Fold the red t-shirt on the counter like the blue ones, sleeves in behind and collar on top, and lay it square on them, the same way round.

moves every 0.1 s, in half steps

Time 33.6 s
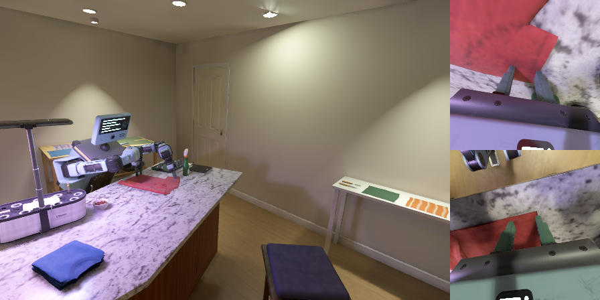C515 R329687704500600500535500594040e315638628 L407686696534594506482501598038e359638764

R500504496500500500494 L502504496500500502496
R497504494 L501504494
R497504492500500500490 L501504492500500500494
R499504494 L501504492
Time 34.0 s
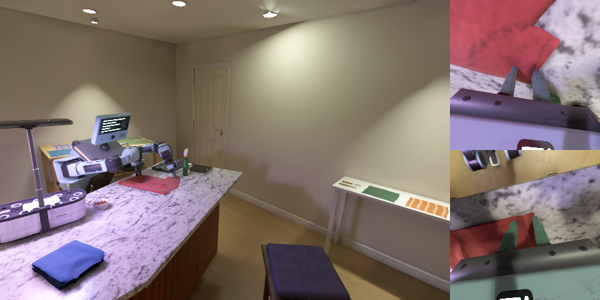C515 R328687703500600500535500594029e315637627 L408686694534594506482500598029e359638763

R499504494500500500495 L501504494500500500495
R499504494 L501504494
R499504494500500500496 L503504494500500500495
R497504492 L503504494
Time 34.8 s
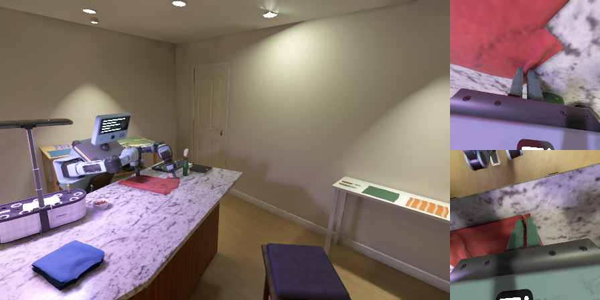C515 R328686701500600500535500594008e315637625 L408686692534594506481500598009e360638760

R499506494 L501504494
hold
L502504498
R500504498500500500495 L502504500500502500495
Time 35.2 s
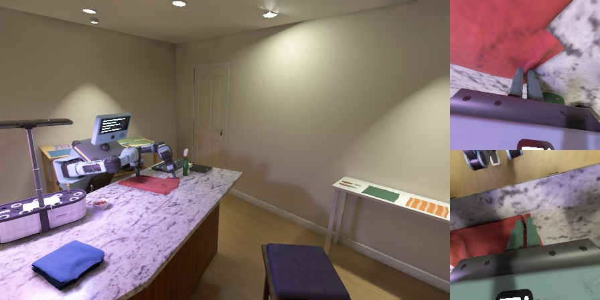C515 R328686700500600500535500594004e315638624 L408686691534594506482500598004e360638760

hold
hold
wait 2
L502504500500500502490
hold
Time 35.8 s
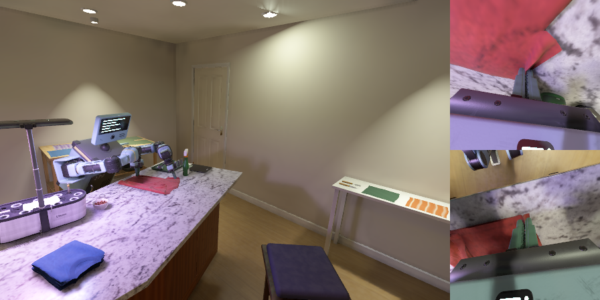C515 R327686700501600500535500594004e315638624 L408686691534594506482500598003e360638760

hold
L500504500
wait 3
R500500496 L499494494
R499496494 L497482488500504500500
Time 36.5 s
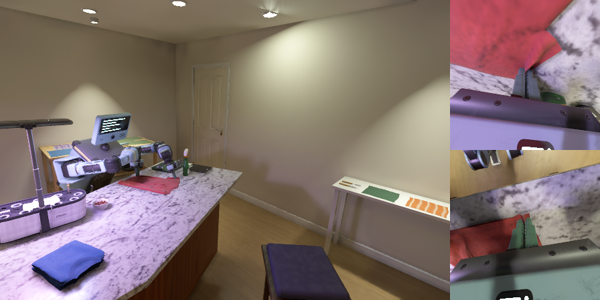C515 R327686700500600500535500594004e315637624 L408685691534594506483500599003e360638759

R497490492502500500500 L494470483502508500500
R497484492504500500500 L492464479504508500500
R497482492504500500500 L491462475504510500500
R497482490504500498500 L491462475504512502500
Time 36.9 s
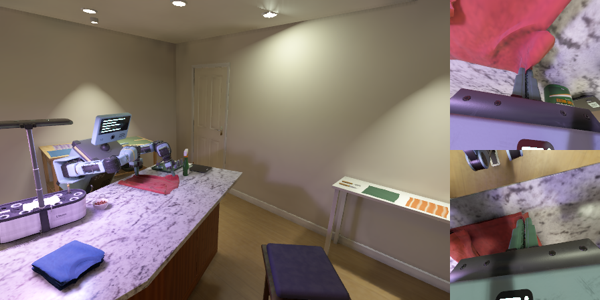C515 R327683698501600502535498594004e314637621 L406677686534594506490497599003e359634755

R497484490504500498500 L489462473504514502500e493472475
R497484490504500500500 L489466471504514500500e493478477
R495484491506500499500 L489468469504516500500e495482472
R495484489508500497500 L488470467506518499500
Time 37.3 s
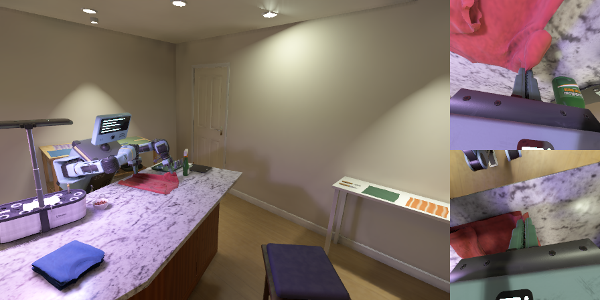C515 R326679696502600506535493593004e313635617 L404670679535594505502494600003e358630749

R494484487510500497500 L488470463508520499500
R494486485510500497500 L488470461508522499500
R494486487510500497500 L485472459508524497500
R494486487510500497500 L485476459508526497500
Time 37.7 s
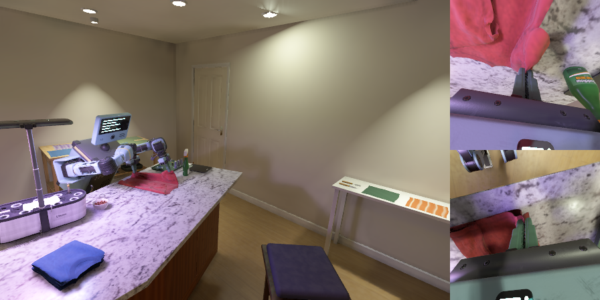C515 R325676693505599513535486593004e312636611 L400664671537593505519488597003e356626741

R496490486512500497500 L486482461508526499500
R497494488512500497500 L486490461508524499500
R497498490511500495500 L485498459510524497500
R495500491509500495500 L486504461510524497500
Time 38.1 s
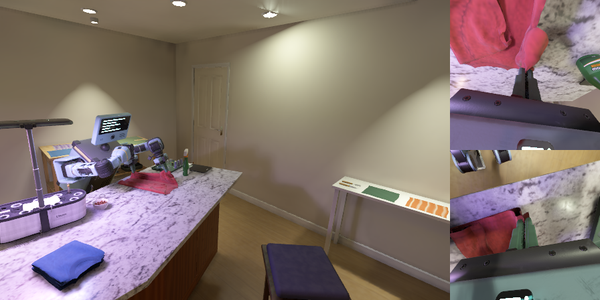C515 R324675690509597522534477591004e310638604 L397662662539592504536481591003e354625734

R495500491512500497500 L486512461508524497500e491496473
R497502490512500497500 L486518461508526497500e493500475
R497504490512500497500 L486518461508526495500
R497504492512500497500 L488522463508524495500
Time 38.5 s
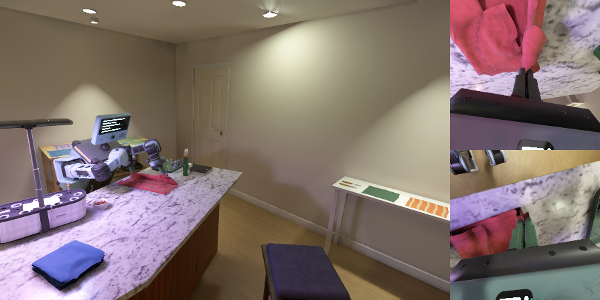C515 R323675688511595530534468589004e308641598 L394665653542591502552474581003e353625728

R497504494510500497500 L488524467508520495500
R498504496509500495500 L489524471508518495500
R498506498511500495500 L489524473508518495500
R500508498512500497500 L491524475507516493500
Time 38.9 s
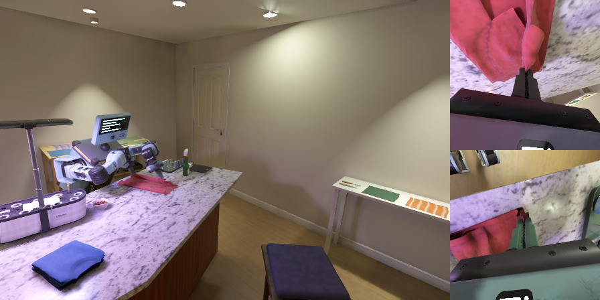C515 R323676687514592537532460586004e306645593 L391671647546589501562467572003e352628723

R500512500510500497500 L491526477507514493500
R500514500510500497500 L493530477505514493500
R500516500510500497500 L494530481505514493500
R500516500510500497500e490516485 L494526483506512495500
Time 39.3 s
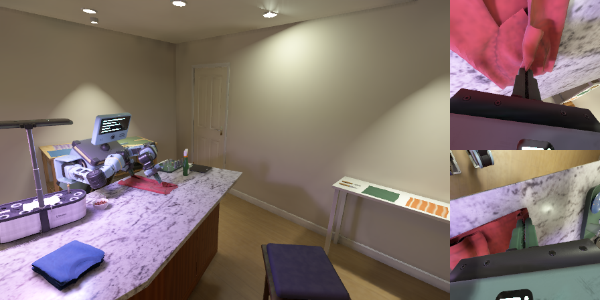C515 R323680687517588544531453583004e304650589 L390677642551586500567461563003e351631720

R500514500508500497500 L494522487506508495500
R500510500506500497500 L497520490504506496500
R500506500
hold
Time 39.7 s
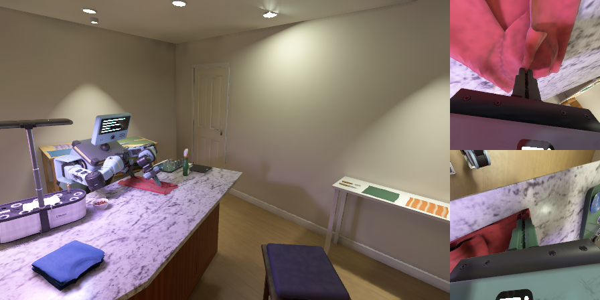C515 R323681687518587547531450581004e302652587 L389680641552585500568458560003e351633718

hold
hold
Re495474494
Re491444491 Le498492498
R500500500e487434493
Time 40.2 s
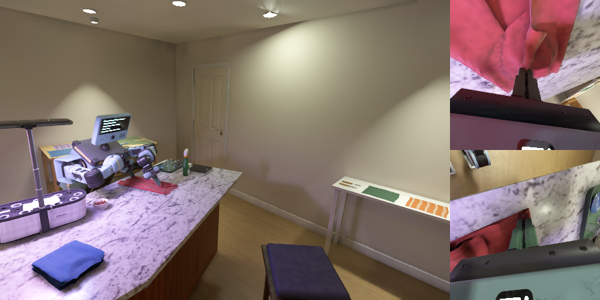C515 R323682687518587546531450581004e301646586 L389680641552585500568458560003e351632718

Re486436498
Re483438496
Re482434502
Re483438506 L500502500
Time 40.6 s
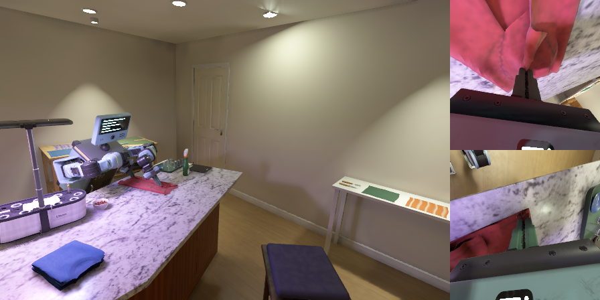C515 R323682687518587547531450581004e298632586 L389680641552585500568458560003e351632718

Re481438508
hold
Re494484503
hold
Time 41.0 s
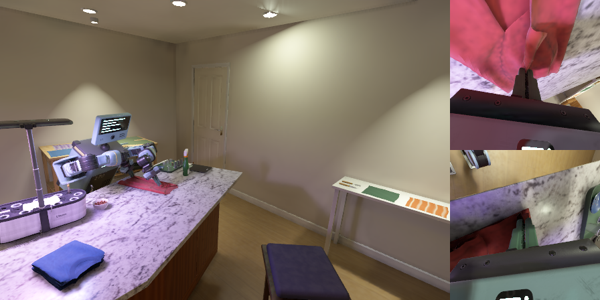C515 R323682687518587547531450581004e295623587 L389680641552585500568458560003e351632718

hold
R500500500496500502510 L500500500498500502510
R500500500490500503518 L500500500496500504522
R500498500486500504500 L500500500493500509500
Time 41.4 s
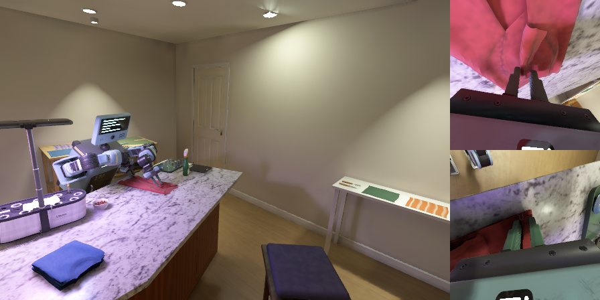C515 R323682687517588545531452582017e296622589 L389680641551586499569460561020e351632718

R500498500487500506505 L500498502491500511509
R500496498485500506500 L502496504489500511500
R500494496483500506504 L502494504487500511509
R500490496481500506500 L503492508487498513500
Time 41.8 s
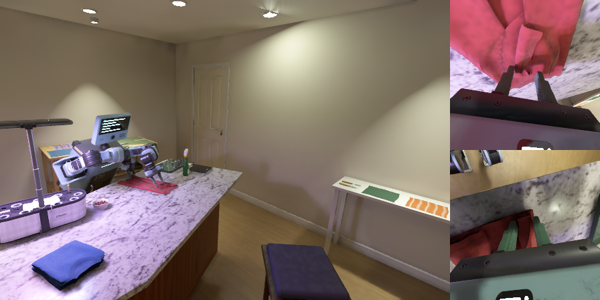C515 R323681687513593534533463587031e298618594 L389680641544589493571470563041e353633722

R500488496481500508505 L503488512488498515508
R500486496481500508500 L503488512486498516500
R502486496483500506504 L505488511485496514509
R500488496485500506500 L505488511487496513500
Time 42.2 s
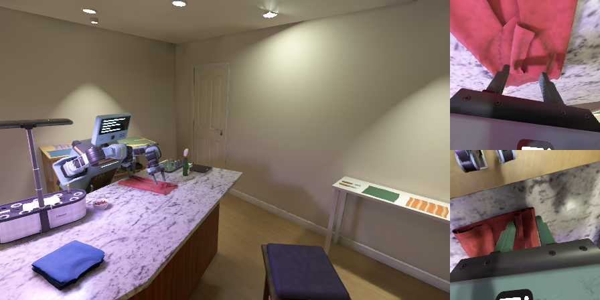C515 R322678686508598520534478591040e299614601 L390677643534593484573485567058e355634728

R500490496487500506500 L503490510491498511500
R500494498 L503494506
R500498500 L500498500498500502500
hold
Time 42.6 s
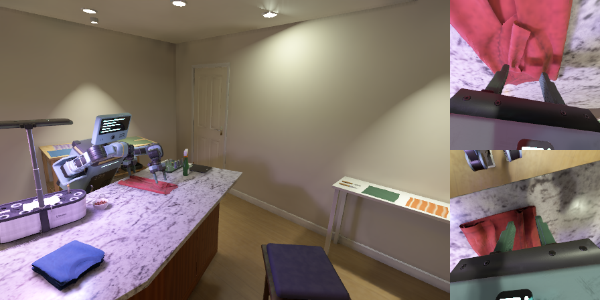C515 R322676685505599513535486593040e300613604 L391675645528594479573493568060e356635731

L500500500
R500500502500500500489 L500500502500500500487
R504500504 L503500508500498500500
R509500507500500500484 L504502514500496500480
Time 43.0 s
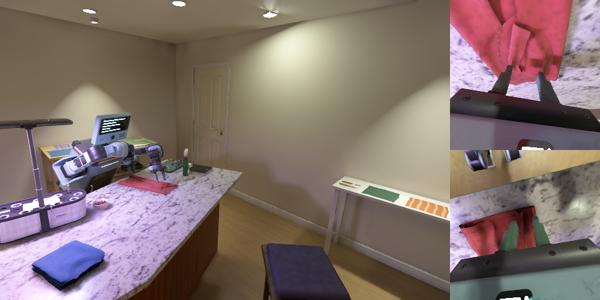C515 R323676686505599513535486593029e300613605 L391675645528594479572494569047e356635731

R511502511 L504504518
R509502513500500500491e504496516 L504504520500498500487
R509502511 L504504518500496500500
R505504508 L504506514500498500495
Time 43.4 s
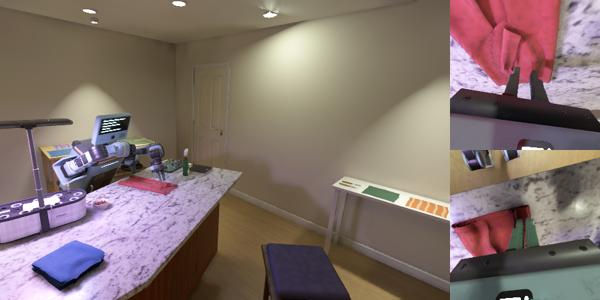C515 R325677688505599513535486593005e301612607 L392676650529594480570494571020e357635735

R502508502 L501510506
R502512498 L500516504500500500495
R500518498 L498522502
R498522498 L496524502500500500497e502504504
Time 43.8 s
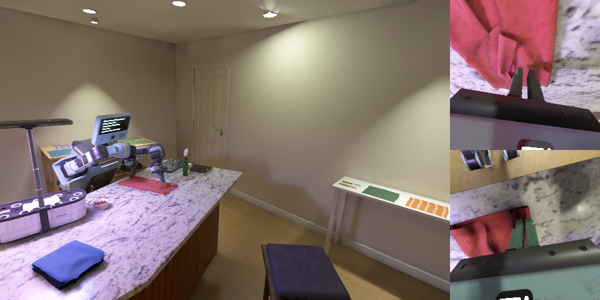C515 R325679688505599513535486593005e302614607 L392679651529594480570494571010e358637737

R498520496 L494520503
R497516494 L494514501
R499510494 L492510497
R497506492500500500497 L491504493
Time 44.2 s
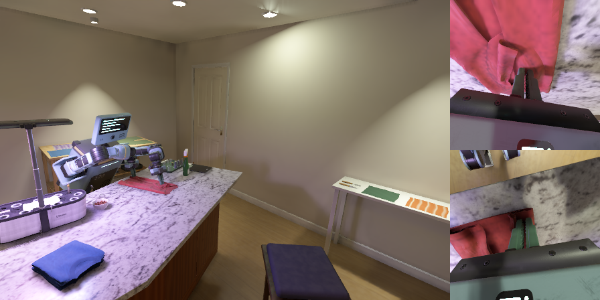C515 R325683688505599513535486593005e302615607 L391683651529594480570494571005e358638737

R495504489 L489502487
R494502485500500500505 L486502481
R492502483 L483502476
R492504481 L483502474
